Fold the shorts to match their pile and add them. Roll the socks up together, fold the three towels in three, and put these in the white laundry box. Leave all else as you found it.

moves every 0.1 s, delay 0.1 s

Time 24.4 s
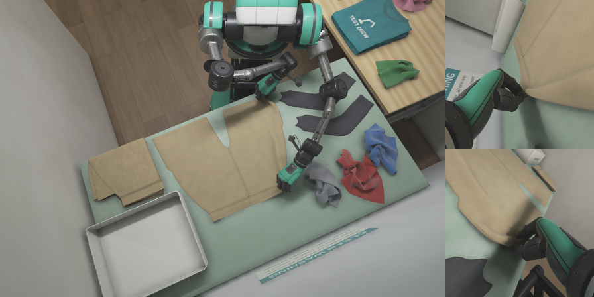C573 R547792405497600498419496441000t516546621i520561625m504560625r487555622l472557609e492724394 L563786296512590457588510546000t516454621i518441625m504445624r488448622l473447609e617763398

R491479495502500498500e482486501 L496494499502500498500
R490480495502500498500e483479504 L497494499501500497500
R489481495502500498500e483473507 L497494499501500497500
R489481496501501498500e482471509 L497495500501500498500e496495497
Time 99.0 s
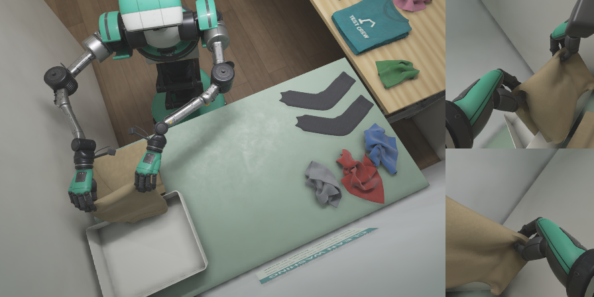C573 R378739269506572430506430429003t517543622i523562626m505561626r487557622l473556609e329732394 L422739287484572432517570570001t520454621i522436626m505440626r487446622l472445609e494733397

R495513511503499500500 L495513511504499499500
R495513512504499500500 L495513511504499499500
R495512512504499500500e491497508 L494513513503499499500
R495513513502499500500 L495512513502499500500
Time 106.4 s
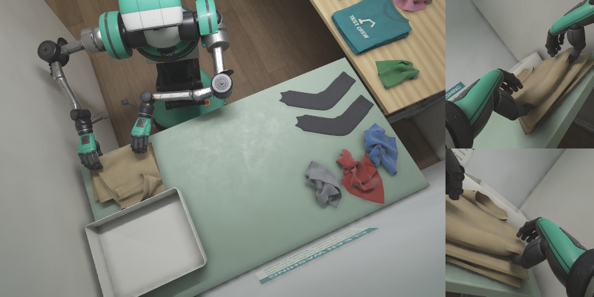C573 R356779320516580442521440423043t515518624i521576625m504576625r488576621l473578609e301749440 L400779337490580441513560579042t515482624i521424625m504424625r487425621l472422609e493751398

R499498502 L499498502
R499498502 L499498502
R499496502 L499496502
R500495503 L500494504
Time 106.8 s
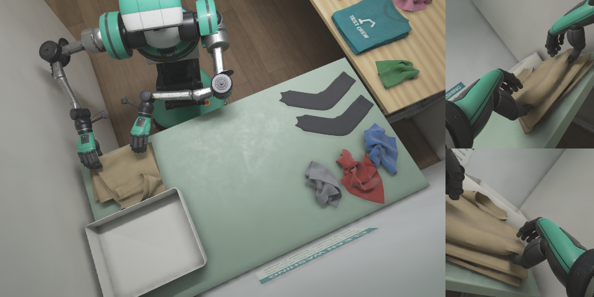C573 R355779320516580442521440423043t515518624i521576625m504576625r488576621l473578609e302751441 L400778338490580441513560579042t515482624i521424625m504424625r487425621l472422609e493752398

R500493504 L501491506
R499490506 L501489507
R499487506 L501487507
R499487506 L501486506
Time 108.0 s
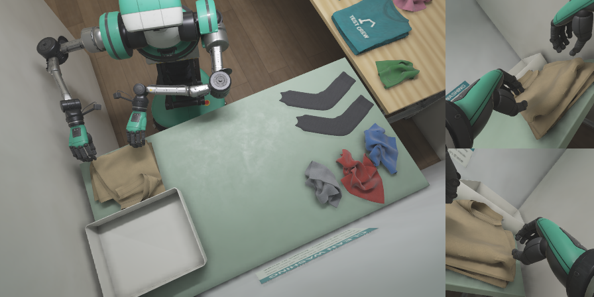C573 R353765324514585449522447418022t515529624i521566625m504566625r488564621l473566609e301748442 L400766338494585447509553584022t515471624i521435625m504434625r487436621l472433609e491746397

R496485499507500502500t500502500i500496500r500498500 L499494477507496500500t500498501
R495485498507500502500i501500500m499500500r500499500 L500495475507496500500t499501502m500503501
R497489498505500502500t501515496i500493498m500497499 L500497481505497499500t500492498i500504499m500502500
Rt499501500i500499500m500499500 L500498492t500499500i500501500m499500500
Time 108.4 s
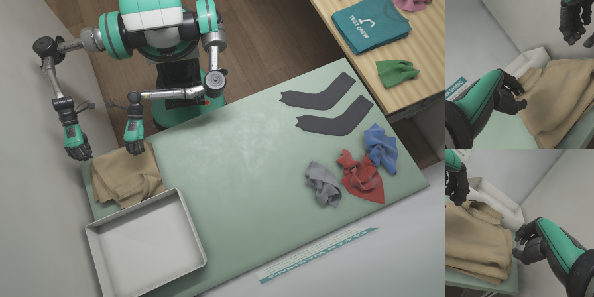C573 R352759324512590457523456413015t516532624i521562625m504562625r488562621l472563609e301742439 L400764329498590456504544590014t515468625i521439625m504438625r487438621l472437609e485744396

Rt500505499i499497500m500498500 Lm500501500
Rt499493502i500503501m500501500
Rt500501500i500499500m500499500r500496500l500496500 Lt500503500i500498500m500499500r500499500l500498500
R507501499t500498502i500499501m500497501r500497500 L508497503501500500500t500507500i500492500m500493500r500493500l500493500e509496500
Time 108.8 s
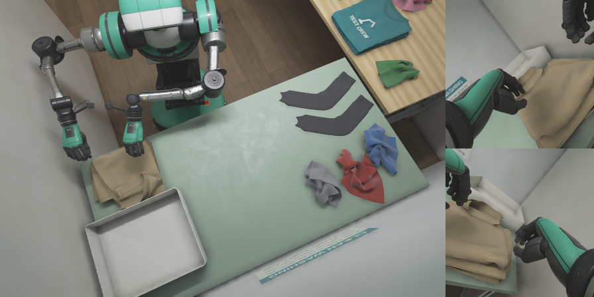C573 R352758323511590458523456413008t515537623i521559625m504561625r488561621l473563609e301741438 L400764328499590457504543590012t515467624i521440625m504439625r487438621l472437609e484743396

R516503496499499499500t500502501i500497501m500496501r500495500l500494500 L520493507502500500500t500512500i500487500m500488500r501490500l500490500e520495501
R524504495t500502501i500496500m500495500r500495500l500494500 L529490511503499500500t500516500i500484500m500486500r501486500l500487500e527496502
R526504495498498500500t500505500i500494500m500494500l500494500 L531491513504500500500t500517500i500483500m500484500r500484500l500483500e528498503
R525506495t500505500i500494500m500494500r500495500 L531492513505500500500t500512500m500488500r500487500e528498504
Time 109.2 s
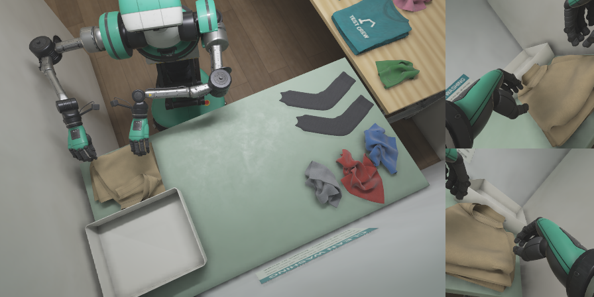C573 R359760322512590457524455414004t515537625i521556626m504556626r488555622l472556610e301737435 L408762332499591459503541591041t515481624i521424625m504425625r488425621l472424610e491742396

R524506495499499499500t500505500i500495500 L531492512505500500500
R524506496499499499500t501511496i500493497m500496498 L532493513505500499500
R524507497498498499500t502523490i499486494m500493496 L532494513505500499500
R525507497t502520491i499488495m500494497 L533495513504500499500
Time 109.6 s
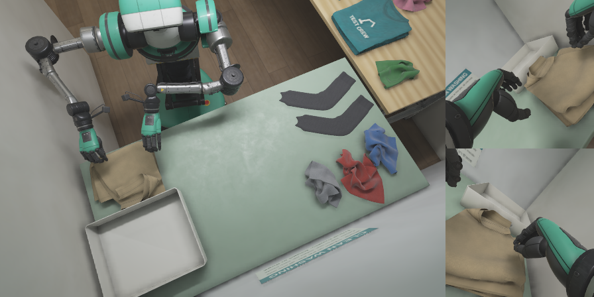C573 R368762320513589456525454415000t515542625i521552626m504551625r488551622l472553610e303730429 L419759337499594465504535594059t515490624i521416625m504416625r488415621l472413610e503742399

R525508497t502512496i498491497m500497499 L533497514504500500500e529499512
R526508497499499500500t501502500i498496499m501500501e509490482 L536499515505499500500e531499514
R527509498t500501500i499497499m501500500 L539499516506499500500e533499517
R528511500t500501499i500497499 L543500517506498499500
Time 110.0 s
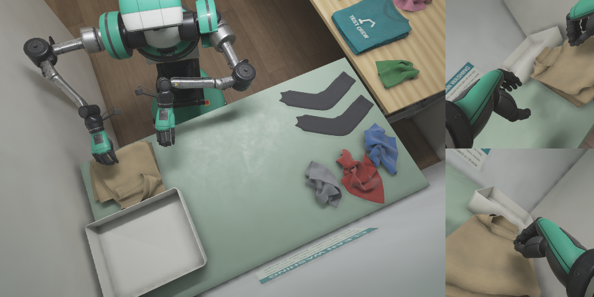C573 R379765318515588455527452416000t515543624i521552626m504550625r488551622l472553610e307725422 L435758344499596471503529596059t515490624i521416625m504416625r488415621l472413610e515742404

R530511501 L546499518505498499500
R529513501i500497499 L545499519505498499500
R528513500t500504499 L542500518506498499500
R523512499i500497499 L533500513506498500500
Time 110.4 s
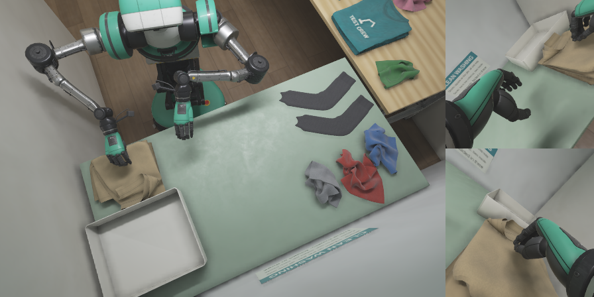C573 R391771318515588454527452416000t515542624i521552626m504550625r488551622l472553610e312722414 L454758352500598478501522598059t515490624i521416625m504416625r488415621l472413610e529743413

R519512497 L523500509506498500500
R513512496 L512499505
R509511495 L505499502502500499500e503495503
R506510495
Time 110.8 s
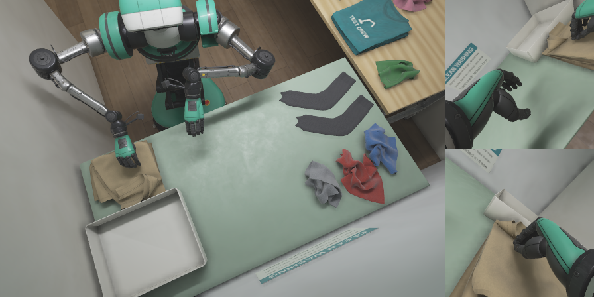C573 R399776317515588454527452416000t515543624i522552626m504550625r488551622l472553610e318721407 L462758355500599484499516599059t515490624i521416625m504416625r488415621l472413610e536743420

R506510495t500503499
R506509495
R505506493
R505503492
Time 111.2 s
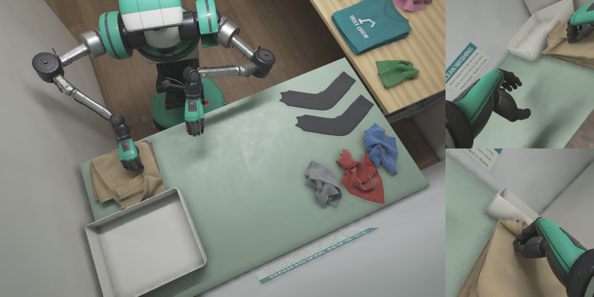C573 R401779315515588454527452416000t515543624i522552626m504550625r488551622l472553610e321721403 L462758355501599485499515599059t515490624i521416625m504416625r488415621l472413610e536742420

R505501490t501512496i499492497m500497499r500496500l500496500
R505500488t503524489i498486494m500493497
R505500486t505533481i497480490m501491495
R505500485t505532482m501491495
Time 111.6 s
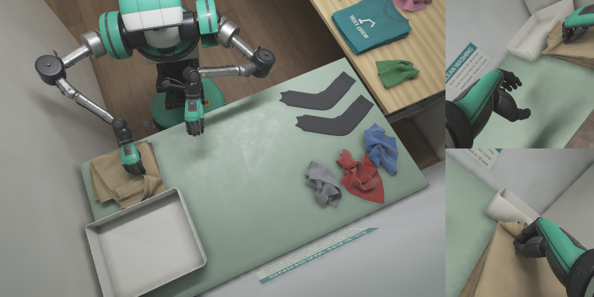C573 R403780310515588454527452417000t514546623i522552626m504549625r488548622l472550610e324721400 L462758355501599485499515599059t515490624i521416625m504416625r488415621l472413610e536742420

R506500484
R506500483t505528484
R506499483
R506500483e511503491
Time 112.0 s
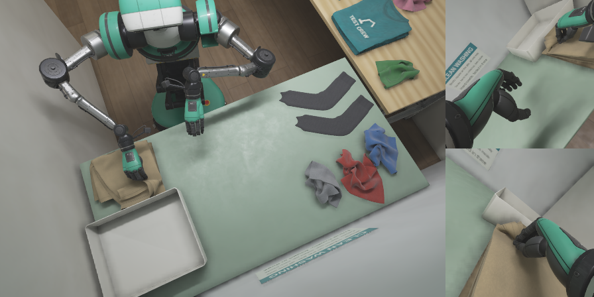C573 R406780303515588455527452416000t514548622i522551626m504549625r488547622l472549610e329720396 L462758355501599485499515599059t515490624i521416625m504416625r488415621l472413610e536742420

R505500483
R505500483
R505498484
R504499485
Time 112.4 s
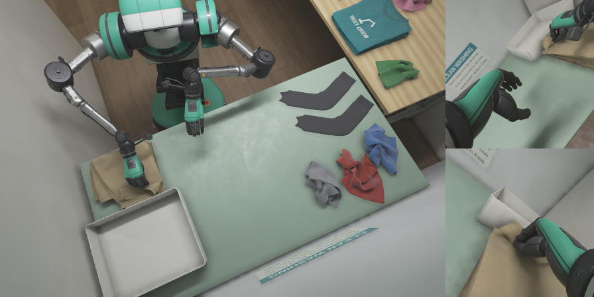C573 R408780296515588455527452416000t514548622i522551626m504549625r488547622l472549610e334721392 L462758355501599485499515599059t515490624i521416625m504416625r488415621l472413610e536742420

R504499485
R503499484
R502499484
R501498485
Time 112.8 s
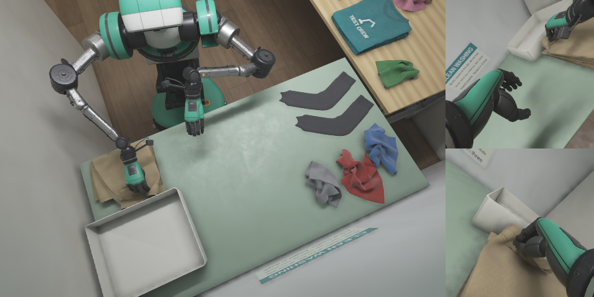C573 R409780290515588455527452416000t514548622i522551626m504549625r488547622l472549610e340721389 L462758355501599485499515599059t515490624i521416625m504416625r488415621l472413610e536742420

R500498486
R500498487
R500497487
R501497488
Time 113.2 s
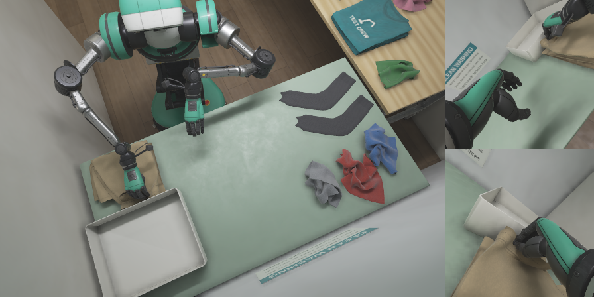C573 R409780284515588455527452416000t514548622i522551626m504549625r488547622l472549610e344720387 L462758355501599485499515599059t515490624i521416625m504416625r488415621l472413610e536742420

R501497490
R501497491e505505497
R500496491e503507497
R500496491e502509497
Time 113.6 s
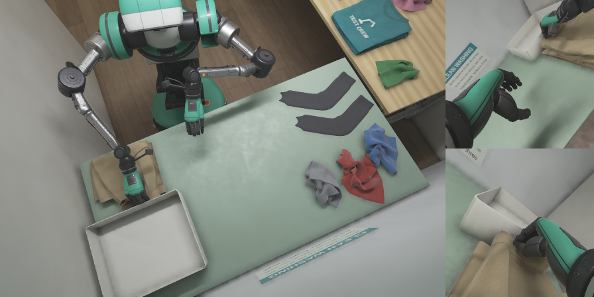C573 R410778279515588455527452416000t514548622i522551625m504549625r488547622l472549610e348721386 L462758355501599485499515599059t515490624i521416625m504416625r488415621l472413610e536742420

R501497493e503507497
R501495494e501505499
R501493496e500503500
R499494500
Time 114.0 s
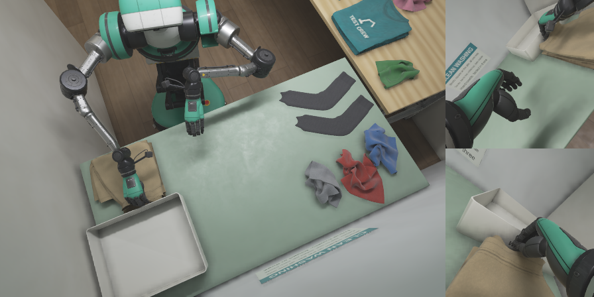C573 R410777276515588454527452416000t514548622i522551626m504549625r488547622l472549610e348723385 L462758355501599485499515599059t515490624i521416625m504416625r488415621l472413610e536742420

R499490502
R498488505
R497485508
R496483510
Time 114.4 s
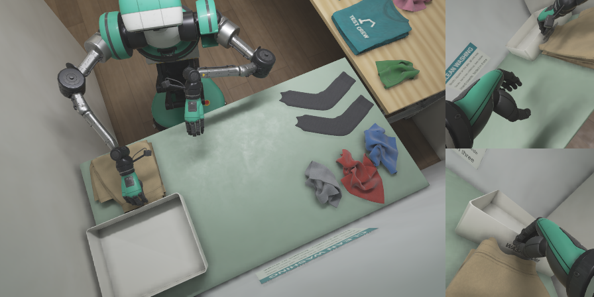C573 R409773278515588454527452416000t514548622i522551626m504549625r488547622l472549610e347722385 L462758355501599485499515599059t515490624i521416625m504416625r488415621l472413610e536742420

R496483512
R497484514t504519491i497486494m500494497r500504500l500502500
R496484516t502512494i498490496m500496498l500504500
R497484519t502505497i500493498m500499499
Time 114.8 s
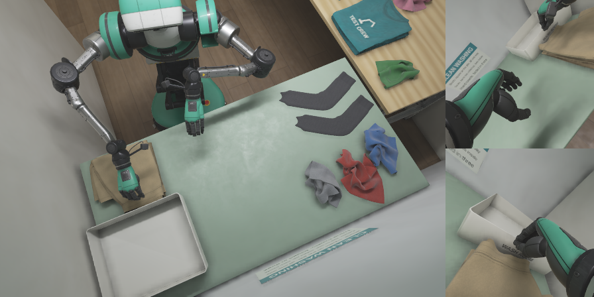C573 R408766283515588454527452417000t513548622i520553626m504549625r488549621l472550609e343717389 L462758355501599485499515599059t515490624i521416625m504416625r488415621l472413610e536742420

R496484522t501499499i502496499m500501500e482494512
R497483525t500497500i500498500
R497483527t500499500
R499488520
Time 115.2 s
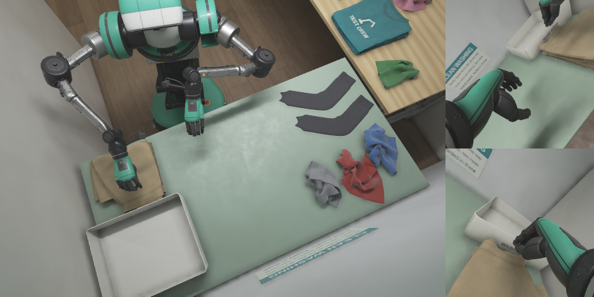C573 R407759292515587454527452417000t514544622i522552626m503550625r488551622l472553610e336714394 L462758355500599485499515599059t515490624i521416625m504416625r488415621l472413610e536742420

R500495509
R500499502
Rt500500499
hold
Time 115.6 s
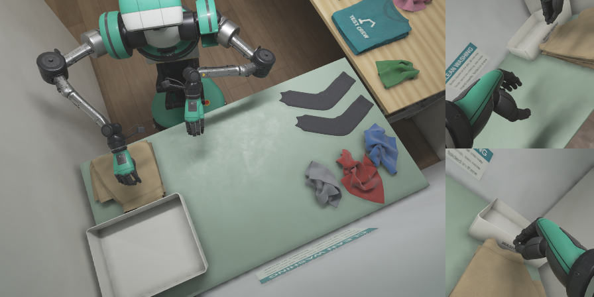C573 R406757296515588454527452417000t514544622i522552626m503550625r488551622l472553610e332713396 L462758355501599485499515599059t515490624i521416625m504416625r488415621l472413610e536742420

hold
R500499500
Rt500501500 L499499500
hold
R500499500
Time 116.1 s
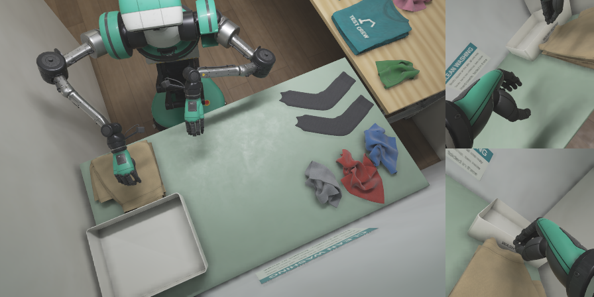C573 R406757296515588454527452417000t514544622i522552626m503550625r488551622l472553610e332712396 L462758355501599485499515599059t515490624i521416625m504416625r488415621l472413610e536742420

hold
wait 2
B500505502
B499512504
Ri500498499 B498521507
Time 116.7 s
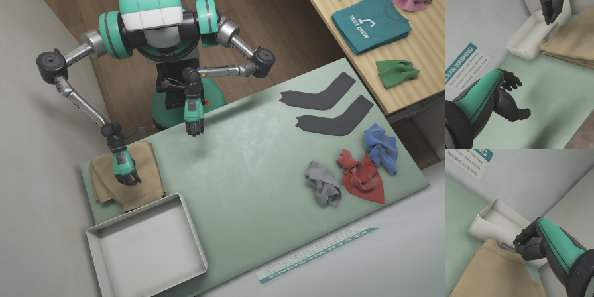C573 R406757295515588454527452417000t514544622i522552626m503550625r488551622l472553610e333712396 L462758355501599485499515599059t515490624i521416625m504416625r488415621l472413610e537742420

B497528509
Rm500499500 B497536511
B496543513
Rt500501500 B496549515
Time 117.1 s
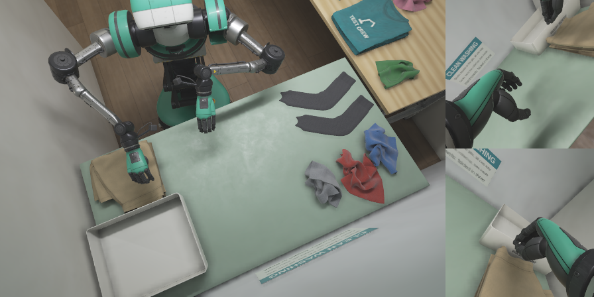C573 R422757298516588455529452417000t514544622i522552626m503550625r488551622l472553610e346712397 L476758359501599485496515599059t515490624i521416625m504416625r488415621l472413610e549742426

B495554517
B495559519
L501500501 B494563520
B494566521
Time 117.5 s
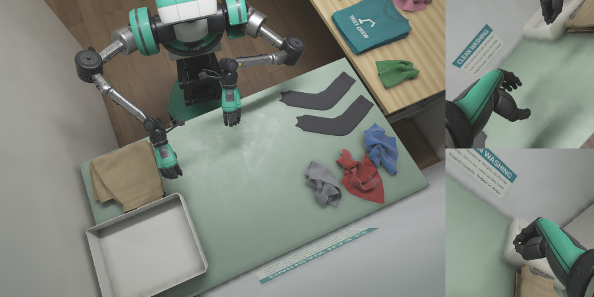C573 R452757303518588456533452419000t514544622i523552626m503550625r488551622l472553610e371712399 L503758367502599485492515599059t515490624i521416625m504416625r488415621l472413610e573742437

B493569522
B493570522
B493570522
B493569522
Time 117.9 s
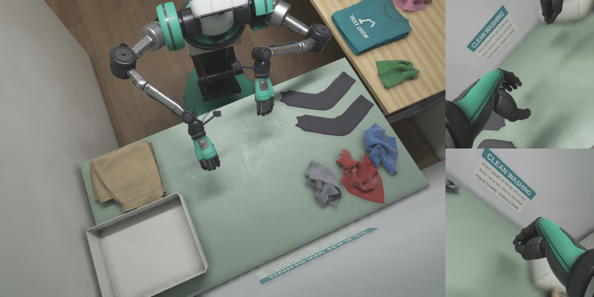C573 R490757312521588457538452421000t514544622i523552626m503550625r488551622l472553610e404712403 L537758379503599485486515598059t515490624i521416625m504416625r488415621l472413610e602742453

B494567521
B494564520
B494560519
B494556518
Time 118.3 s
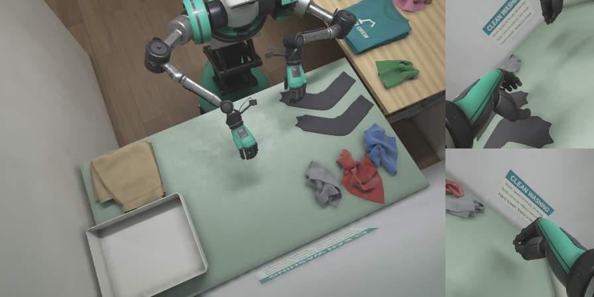C573 R528757324523588458543452423000t514544622i523552626m503550625r488551622l472553610e435712409 L571758393503599485480515597059t515490624i521416625m504416625r488415621l472413610e631742471

B496551516
B496545514
B497538512
B497530510
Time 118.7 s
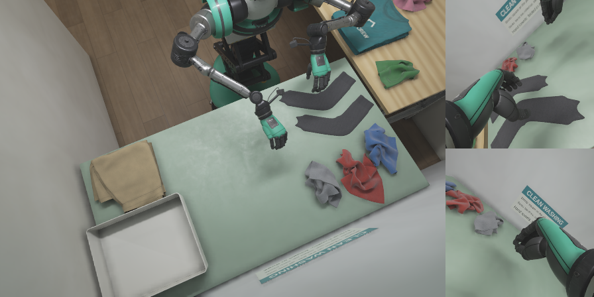C573 R556757335525588459546452425000t514544622i523552626m503550625r488551622l472553610e460712415 L595758406504599485475515596059t515490624i521416625m504416625r488415621l472413610e652742486

B498522507
B499515505
hold
hold
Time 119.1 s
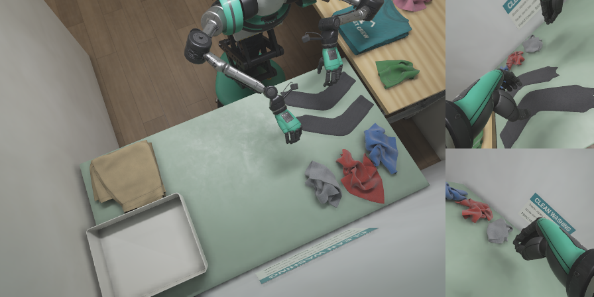C573 R569757340526588460548452427000t514544622i523552626m503550625r488551622l472553610e471712418 L607758412504599485473515595059t515490624i521416625m504416625r488415621l472413610e661742494

hold
hold
R500499501
hold
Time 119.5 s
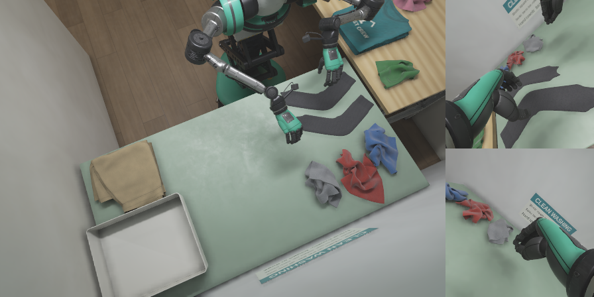C573 R569757340527588460548452427000t514544622i523552626m503550625r488551622l472553610e471712418 L607758412505599486473515595059t515490624i521416625m504416625r488415621l472413610e662742494

hold
hold
hold
hold
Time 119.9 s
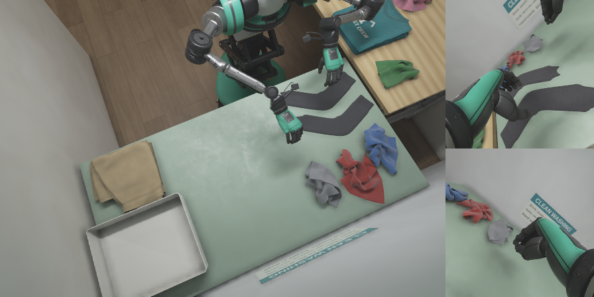C573 R569757340526588460548452427000t514544622i523552626m503550625r488551622l472553610e471712418 L607758412505599486473515595059t515490624i521416625m504416625r488415621l472413610e662742494

hold
L516500498501506500500t500496500i500504500m500504500r500504500l501504500
L533501497502511500500t500490499m500502500
Rt500502500 L542502496502514500500t500497500i500502500r500502500l500500499
